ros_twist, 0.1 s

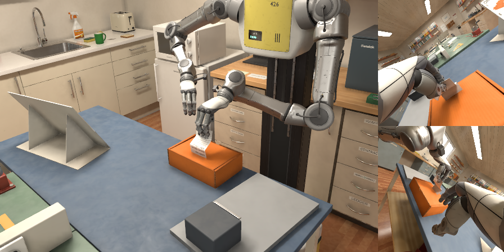R 377 -202 980, 29 28 -91, 66 63 40, 66, tips 12 9 134, 25 92 135, 6 92 135, -12 93 131. L 522 -14 1001, 37 -1 -93, -93 4 -37, 0, tips 18 -45 133, 23 -56 134, 6 -56 134, -11 -49 129. Base. Camera 1350 741 1592, -63 -63 -45, -68 73 -6

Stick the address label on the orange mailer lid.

right_twist: {linear: {x: 0.000, y: 0.000, z: 0.000}, angular: {x: 0.00, y: 0.00, z: 0.00}}
right_gripper: {position: 0.066}
right_thumb: {thumb_x: 0.000, thumb_y: 0.000, thumb_z: 0.000}
right_index: {index_x: 0.000, index_y: 0.000, index_z: 0.000}
right_middle: {middle_x: 0.000, middle_y: 0.000, middle_z: 0.000}
right_ring: {ring_x: 0.000, ring_y: 0.000, ring_z: 0.000}
left_twist: {linear: {x: -0.048, y: 0.006, z: -0.046}, angular: {x: 0.00, y: 0.00, z: 0.00}}
left_gripper: {position: 0.000}
left_thumb: {thumb_x: 0.000, thumb_y: 0.000, thumb_z: 0.000}
left_index: {index_x: 0.000, index_y: 0.000, index_z: 0.000}
left_middle: {middle_x: 0.000, middle_y: 0.000, middle_z: 0.000}
left_ring: {ring_x: 0.000, ring_y: 0.000, ring_z: 0.000}
cmd_vel: {linear: {x: 0.000, y: 0.000}, angular: {z: 0.00}}
